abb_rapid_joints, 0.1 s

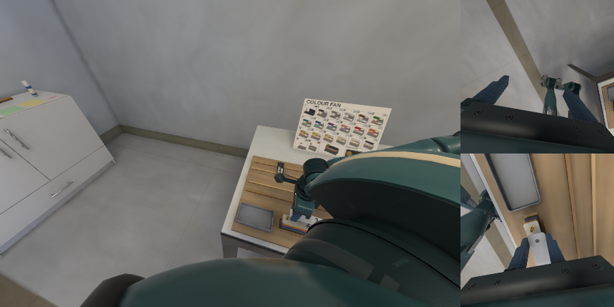R joints 65 106 -107 139 -119 59 5, 191 -384 103, 0 0 -100, 57 -82 0, 34. L joints 140 64 -123 105 113 -98 36, 405 340 400, 0 0 -100, 0 -100 0, 110. Torso joints 341. Base. Head -35 41. Camera 98 -48 612, 62 -43 -66, -57 -82 0
T_ROB_R: MoveAbsJ [64.9,105.9,-106.8,138.8,-119.0,59.0,5.4], vmax, fine, tool0;
T_ROB_R: g_MoveTo 33.6;
T_ROB_L: MoveAbsJ [140.1,63.9,-123.1,104.9,112.8,-97.6,36.3], vmax, fine, tool0;
T_ROB_L: g_MoveTo 110.0;
Set_torso [341.4];
Set_base [0.0,0.0,0.0];
Set_head [-34.5,41.3];

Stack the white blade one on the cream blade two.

T_ROB_R: MoveAbsJ [64.1,105.8,-107.3,139.9,-120.7,58.7,4.7], vmax, fine, tool0;
T_ROB_R: g_MoveTo 29.7;
Set_base [-0.1,0.0,0.0];
